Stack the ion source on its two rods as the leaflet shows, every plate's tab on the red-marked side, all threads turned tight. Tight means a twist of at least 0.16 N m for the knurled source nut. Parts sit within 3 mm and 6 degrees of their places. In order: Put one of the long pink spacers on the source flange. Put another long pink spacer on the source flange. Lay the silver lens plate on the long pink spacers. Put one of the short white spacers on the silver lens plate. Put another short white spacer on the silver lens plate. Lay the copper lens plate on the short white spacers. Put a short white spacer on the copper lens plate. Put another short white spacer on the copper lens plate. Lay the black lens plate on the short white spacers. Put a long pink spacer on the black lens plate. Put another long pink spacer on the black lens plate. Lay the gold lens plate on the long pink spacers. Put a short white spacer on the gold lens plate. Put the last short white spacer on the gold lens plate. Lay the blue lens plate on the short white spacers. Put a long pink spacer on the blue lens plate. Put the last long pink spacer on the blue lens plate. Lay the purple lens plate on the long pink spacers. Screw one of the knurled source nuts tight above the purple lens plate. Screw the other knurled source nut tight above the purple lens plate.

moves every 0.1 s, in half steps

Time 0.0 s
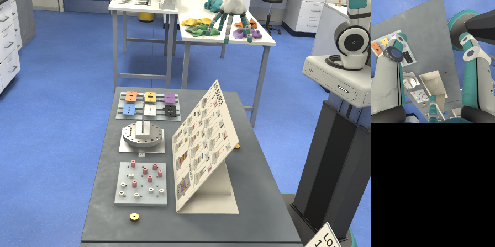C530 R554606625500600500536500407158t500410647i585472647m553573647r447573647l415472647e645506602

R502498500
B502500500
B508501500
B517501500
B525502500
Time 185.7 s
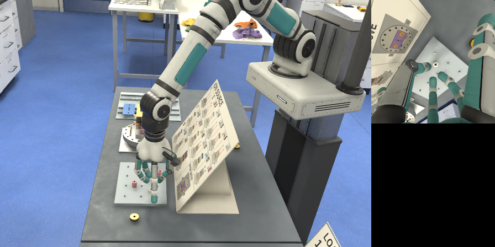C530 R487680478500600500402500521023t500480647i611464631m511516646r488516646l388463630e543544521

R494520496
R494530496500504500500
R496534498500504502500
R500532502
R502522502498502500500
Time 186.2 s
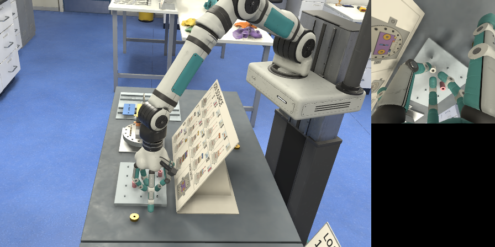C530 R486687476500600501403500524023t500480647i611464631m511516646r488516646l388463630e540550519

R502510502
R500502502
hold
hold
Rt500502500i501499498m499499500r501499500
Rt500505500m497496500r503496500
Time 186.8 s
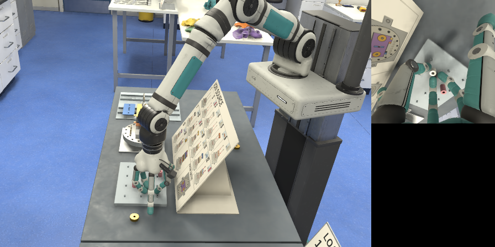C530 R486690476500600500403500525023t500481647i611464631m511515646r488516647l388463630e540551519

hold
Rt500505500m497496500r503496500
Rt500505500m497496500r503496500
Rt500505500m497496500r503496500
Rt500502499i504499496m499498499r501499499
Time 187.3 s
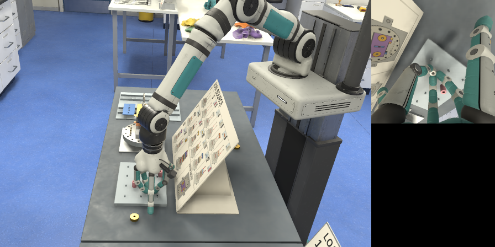C530 R486689476500600500403500525012t500487648i608464633m508511648r491511648l388463630e540551519

Rt500505496i503499497m497496496r503496496l501500501
Rt500508494i500501500m496494495r505494495l504501504
Rt500509494i496502503m495493495l507502506
Ri495502504m496494496l507502506
Rt500508496i496501503r504494496l506502505
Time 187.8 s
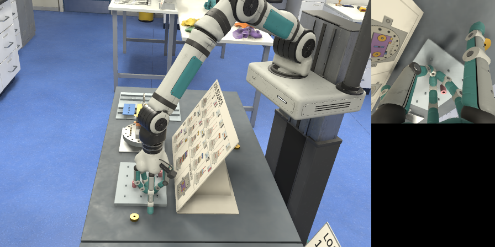C530 R486690476500600500403500525010t500487646i601467639m508511646r492511646l394465635e540551519

R502494502i498500501l506502505
R502478502l506502505
R500456504
R497436516500508500500
R496428532500518500500
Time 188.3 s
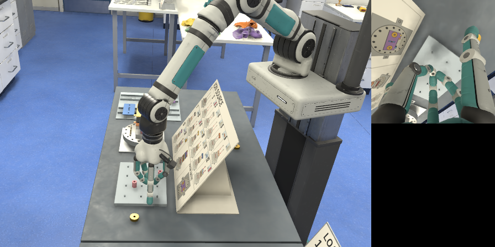C530 R485680478500600500404500529010t500487646i596469643m507511646r492511646l400467640e542545521

R493434546500526500500
R493442556500534500500
R492450562500536500500
R490452562500536500500i504499497r503494497
R490454564502538498500
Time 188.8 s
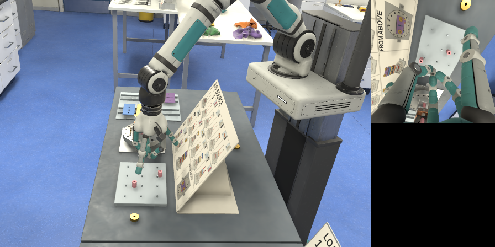C530 R483667491500600499416500554010t500487646i596469643m507511646r492511646l400467640e546533531

R488456565502538500500
R490460566500536500500
R490460566500536500500
R490460568500538500500
R490462570500538500500
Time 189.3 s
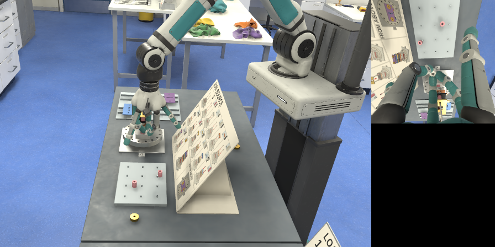C530 R479655510499600499443500582010t500487646i595469643m507511646r492511646l400467640e549525542

R490464570500536500500
R490464570502536498500
R490466570502538498500
R488466569500538500500
R488468571500536500500
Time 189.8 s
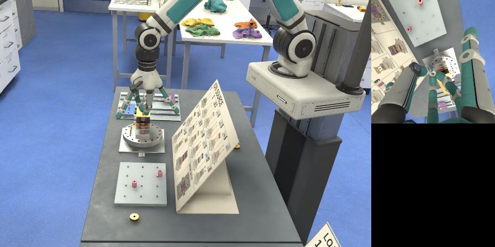C530 R476646529500600499474501597010t500487646i595469643m507511646r492511646l400467640e552520551

R490470573500534500500
R490474573502530500500
R490478568502522500500
R493494548500512500500
R496508526
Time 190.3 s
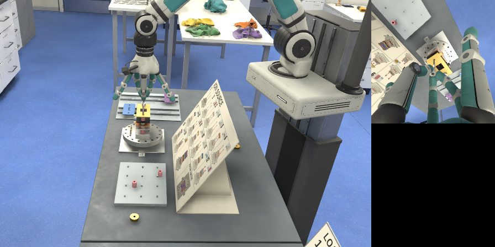C530 R473642544500600499495501600010t500487646i595469643m507511646r492511646l400467640e554518558

R499512510
R502506504
R502502502
hold
hold
Rm497494497r504493496
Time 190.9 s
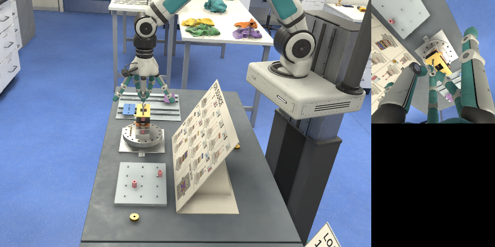C530 R473643545500600500494500600010t500487646i595469643m507511646r492511646l400467640e553519559

Rt500510494m497493496r505492495
R502502500t500513492m495491494r507490493
R500504502m494490494
R500506502t500513492
R502508502
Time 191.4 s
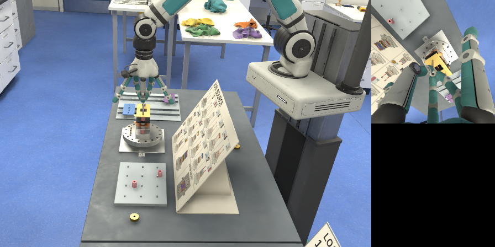C530 R472644545500600500494500600010t500488646i595469643m507510646r492511646l400467640e552519558

R502510500
R502510502
R502510502
R502510502
R502510502
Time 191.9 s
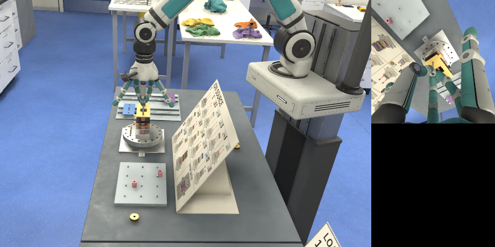C530 R473648545500600500494500600010t500488646i595469643m507510646r492511646l400467640e550520558

R502510502
R502510502
R502508500
hold
R502500502
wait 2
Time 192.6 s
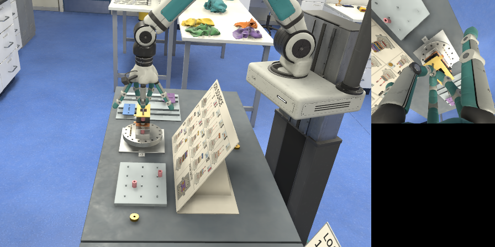C530 R473650545500600500494500600010t500488646i595469643m507510646r492511646l400467640e549521558

R502516502
R502532500
R502538500
R500530502t500510494i504499498m495493495r504492495
R502518502t500503498i501500499m498497498r502497498
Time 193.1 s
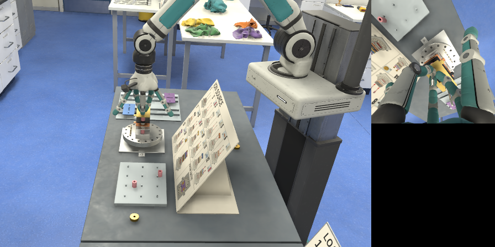C530 R472658545500600500494500600010t500487646i595469643m507510646r492511646l400467640e545524557

Rt500499500i499500500m501500500r500501500
Ri499500501m501501500r500501500
hold
Rt500500499m500501500r499501500
Rt500497500i502500499m502503500r498503500l498499498
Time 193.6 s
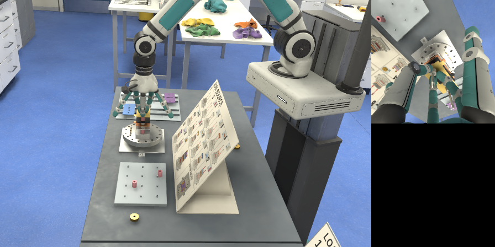C530 R473658545500600500494500600014t500485646i596469643m509512646r491512646l400467640e545525557

Rt500495500i503499498m503504500r497504500
Rt500496500i503499498r498503500l497499498
Rt500498500i507498495l493498495
Ri509497493l491498493
Ri507498494l494498495
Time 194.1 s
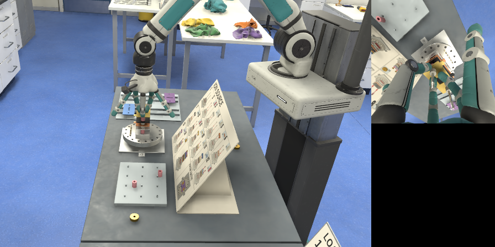C530 R473658545500600500494500600022t500481646i601467639m511516646r489516646l394465635e545525557

Ri510497492l496499496
Ri509497492l496499497
Rl496499496
R502496502i507498494
R502478502i506498494l497499497
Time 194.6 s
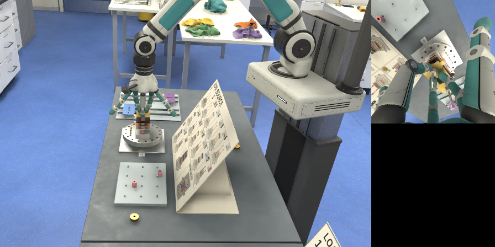C530 R473658545500600500494500600023t500481646i608465633m511516646r489516646l389464631e545525557

R502456502t500498500i504499496m501502500r499502500
R502428502t500494500i504499496m503504500r496505500
R500412506500502500500t500491500m505507500r495507500
R495414524500514500500t500489500i504499496m507509500r493509500
R489430545500528500500t500489500i504498496m507510500r493509500
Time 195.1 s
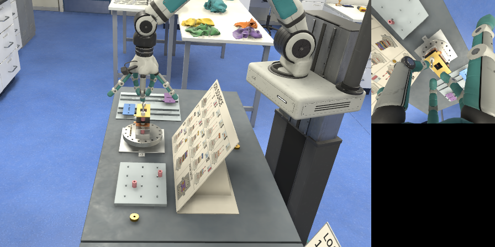C530 R472640547500600500499500600038t500473646i610464631m515522646r484522646l388464629e554518560

R482454573500542500500t500492500r494507500
R474476595500552498500
R472498604500556498500i501500499m502502500
R472512604500556500500
R474524603502556500500
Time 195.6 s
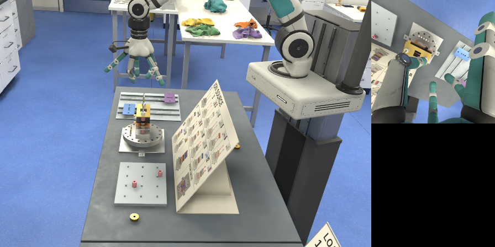C530 R465635571500600499544501590055t500465646i612464630m521529646r479529646l388464629e552519568

R474534601502558500500i502499498
R474544597502558500500
R476552591502556502500i502499498
R479560585502556502500
R481568577500558502500
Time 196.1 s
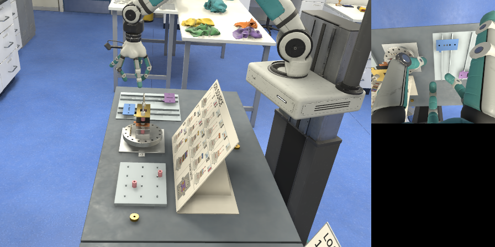C530 R458648596500600500584500555055t500465646i613463629m521529646r479529646l388464629e541529579

R482580567500558500500
R484588557502554500500
R489592541502548502500
R494588528502540502500
R499570514502522502500
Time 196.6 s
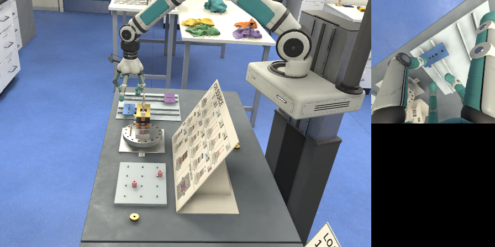C530 R453672610501600500599500510055t500465646i613463629m521529646r479529646l388464629e530545588

R502550504
R502526498
R504508498500500500500
R504500498
hold
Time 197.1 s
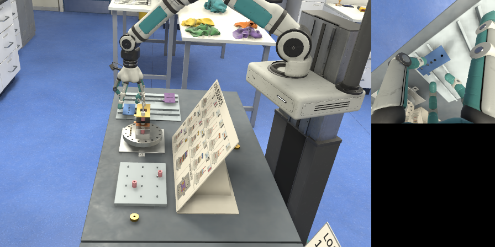C530 R454679610500600500600500507055t500465646i613463629m521529646r479529646l388464629e528550589

hold
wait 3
R502496496
hold
R502498498
hold
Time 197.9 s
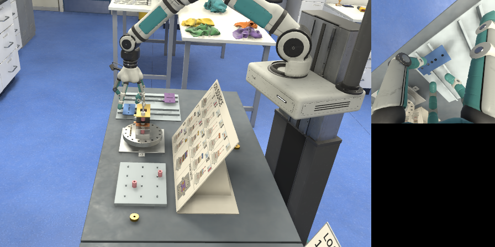C530 R454679610500600500600500507055t500465646i613463629m521529646r479529646l388464629e528549589

hold
R502508500
R502522500500502502500
R502532500
R502534500500502500500
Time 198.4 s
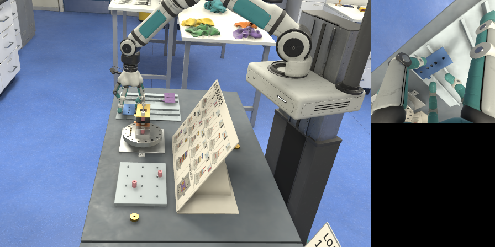C530 R454684610500600500600500506055t500465646i613463629m521529646r479529646l388464629e526552589

R502532500
R502522500
R504510498
hold
hold
R502498500
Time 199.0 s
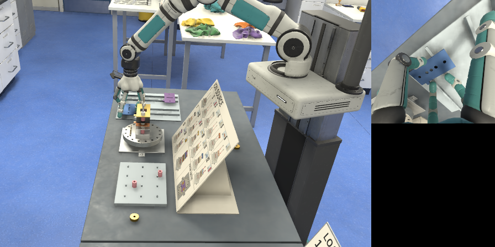C530 R454689610500600500600500506055t500465646i613463629m521529646r479529646l388464629e525556590

Rt500501500m499499500r501499500
Rt500504500m497496500r503497500
hold
Rt500504500r503497500
Rt500504500m497496500r503497500
Rt500504500r502497500
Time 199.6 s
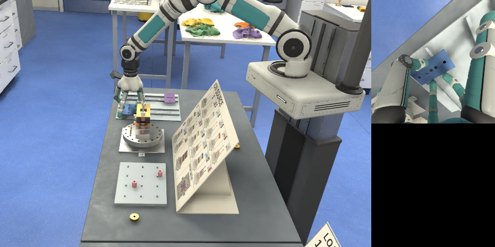C530 R454689610500600500600500506046t500469646i613463629m518525646r482525646l388464629e525556590

Rt500504500m497496500r502496500
Rt500504500m500501500r502496500
Rt500502499m499498499r501498499
Rt500508497i497501502m496493497r504494497l503501503
Rt500514493i494502505m492489494r507489494l506502505
Rt500516492i494502505m491487493r508488493
Ri494502505l506502505
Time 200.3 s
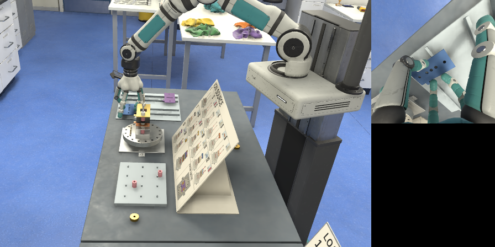C530 R454689610500600500600500506041t500472647i608465633m514524646r484524646l392465634e525556590

Ri494502505l506502505
Ri494502505r507488494l506502505
Ri494502504l506502504
Ri494502504l506502504
R502500498i494502504l506502504
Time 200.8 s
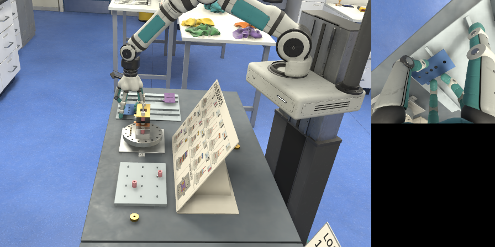C530 R454689610500600500600500506040t500471646i600467639m514524646r484524646l401468640e525556590

Ri493502504l506502504
hold
hold
R502478500i496502502l501500500
R502454498500496500500
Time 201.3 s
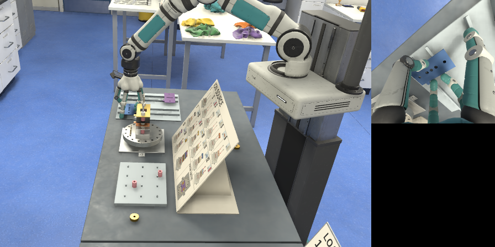C530 R454688610500600500600500506040t500472646i593470644m514524646r485524646l406470644e525555589

R504428494500476500500
R507418486500454500500i498501501l502501501
R507422480500436500500
R510434475500426500500
R512442467500420500500l502501501
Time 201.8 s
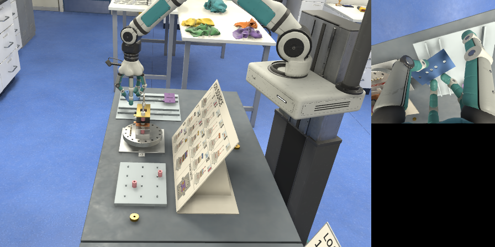C530 R455669606500600500588500548040t500472646i590471645m514524646r485524646l408470644e532542586

R512444463500420500500
R512446461500420500500
R515448457500420500500
R517452453500420498500l502500500
R517454453500420498500
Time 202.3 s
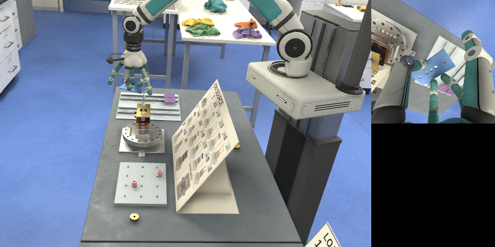C530 R458655595500600500531500595040t500472646i590471645m514524646r485524646l410471645e539531579

R515456451500420500500
R517458451498420500500
R519462449498420500500
R517464447500420500500
R517466445500420500500
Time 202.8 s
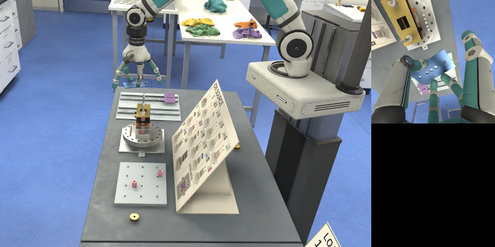C530 R463645581499600500457500590040t500472646i590471645m514524646r485524646l411471645e546524573

R517468443500420500500
R519472443500420498500
R519474443500420498500
R520478441500420500500
R522484441498422500500
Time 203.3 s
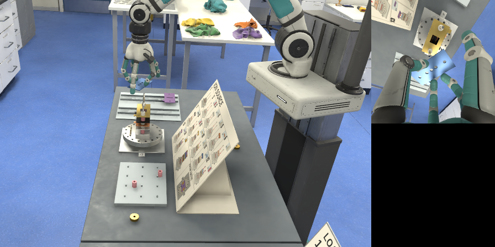C530 R467638566499600501407499537040t500472646i590471645m514523646r485524646l411471645e552519566

R522494439498430500500
R520506441500442500500
R515522459500464500500
R507532480
R502524496
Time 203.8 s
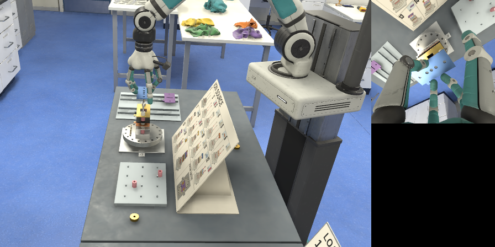C530 R471642553500600500400500494040t500472646i590471645m513523646r485524646l411471645e553518562

hold
R502500502500500500500
hold
hold
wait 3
R502498504
